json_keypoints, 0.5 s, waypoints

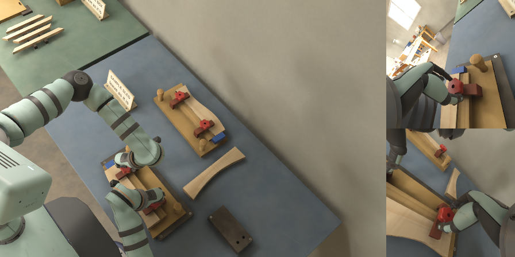R 342 -7 893, 0 0 -100, 97 -23 0, 24, tips 13 14 105, 12 64 106, 5 38 53. L 343 153 893, -1 0 -100, 60 -80 0, 24, tips 13 -13 105, 13 -63 105, 6 -38 53. Base. Camera 122 -372 2066, 37 36 -86, 76 -65 5
{"right": {"points": [342.1, -7.8, 1012.9, 320.4, -2.3, 892.9, 363.7, -12.6, 892.9], "thumb": [12.9, 13.7, 104.9], "index": [12.1, 63.8, 105.5], "middle": [5.4, 37.7, 53.2]}, "left": {"points": [344.1, 153.2, 1013.5, 356.7, 135.0, 893.5, 330.2, 170.7, 893.5], "thumb": [12.7, -13.4, 104.5], "index": [12.6, -63.5, 105.5], "middle": [5.6, -37.5, 52.5]}, "base": [0.0, 0.0, 0.000]}

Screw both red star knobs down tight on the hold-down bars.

{"right": {"points": [342.4, -8.0, 1012.3, 324.0, -25.2, 892.4, 359.5, 8.7, 892.1], "thumb": [11.9, 10.7, 104.9], "index": [12.1, 67.8, 105.6], "middle": [5.4, 37.3, 59.3]}, "left": {"points": [344.6, 152.8, 1013.3, 368.5, 152.3, 893.2, 319.6, 153.5, 893.4], "thumb": [13.5, -10.9, 104.6], "index": [12.6, -67.6, 105.5], "middle": [5.6, -37.0, 57.0]}, "base": [0.0, 0.3, 0.000]}
